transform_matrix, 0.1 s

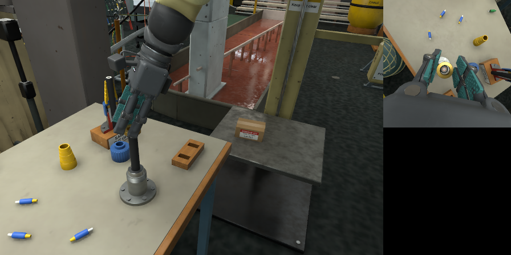R 787 -223 218, 20 39 -90, 90 -44 1, 37. Camera 346 19 513, 60 -60 -53, -69 -72 4
matrix: 0.392 0.899 0.196 0.787 0.810 -0.438 0.390 -0.223 0.436 0.006 -0.900 0.218; gripper: 0.037

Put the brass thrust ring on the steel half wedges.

matrix: 0.392 0.899 0.196 0.786 0.810 -0.438 0.390 -0.222 0.436 0.006 -0.900 0.205; gripper: 0.028
